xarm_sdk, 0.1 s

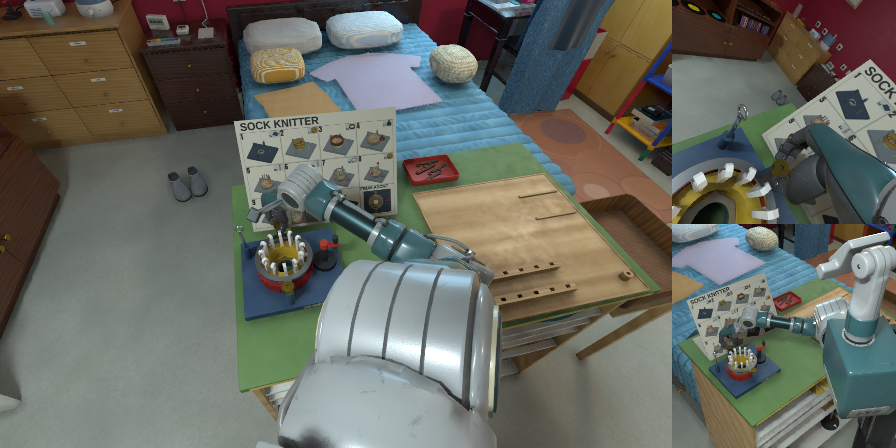R 400 -535 97, 1 0 -100, 86 -51 1, 18, tips 15 30 124, 24 63 125, 6 63 125, -10 42 56, -22 42 51. Base. Head -70 50. Camera 78 -79 741, 22 -60 -77, -94 -34 0
arm.set_servo_cartesian([399.7, -534.8, 96.6, 179.6, -0.2, 59.3])
arm.set_gripper_position(162)
arm.move_thumb(14.8, 29.6, 124.3)
arm.move_index(23.8, 63.3, 125.4)
arm.move_middle(6.3, 62.5, 125.0)
arm.move_ring(-10.4, 42.2, 56.0)
arm.move_little(-22.1, 42.1, 50.9)
base.move(0.0, 0.0, 0.0)
head.move(-69.9, 50.0)

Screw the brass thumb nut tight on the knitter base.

arm.set_servo_cartesian([400.1, -534.9, 98.1, 179.7, -0.2, 60.2])
arm.set_gripper_position(34)
arm.move_thumb(15.8, 36.1, 122.8)
arm.move_index(23.3, 60.3, 124.4)
arm.move_middle(6.3, 59.5, 124.0)
arm.move_ring(-10.2, 42.1, 56.2)
arm.move_little(-21.6, 41.7, 51.2)
